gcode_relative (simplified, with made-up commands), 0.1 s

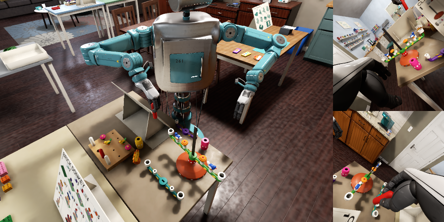R 475 -203 1082, -2 3 -100, 84 54 0, 13, tips 15 31 124, 22 59 125, 4 59 125. L 400 251 925, 21 -14 -97, -79 56 -26, 59, tips 15 -10 124, 21 -83 125, 4 -84 125. Base. Camera 1112 -171 1628, -74 3 -67, 7 100 -3

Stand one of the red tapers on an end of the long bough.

T1 G91 G1 X-6.5 Y17.8 Z-17.4 A-0.5 B-0.3 C0.0 S0.0
T2 G91 G1 X0.0 Y0.0 Z0.0 A0.0 B0.0 C0.0 S58.7
